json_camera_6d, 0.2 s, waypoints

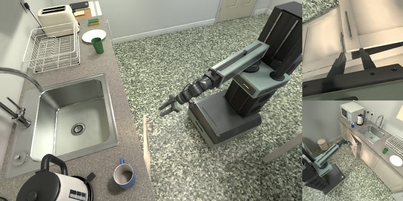R 66 71 1023, -69 50 52, 10 78 -62, 40. Camera 1473, -4 -61 -79
{"arm": {"position": [0.066, 0.071, 1.023], "rotation": [0.718, 0.373, 0.587, 0.100, 0.780, -0.618], "gripper": 0.040}}

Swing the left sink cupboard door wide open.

{"arm": {"position": [0.067, 0.087, 1.043], "rotation": [0.706, 0.382, 0.597, 0.100, 0.780, -0.618], "gripper": 0.040}}
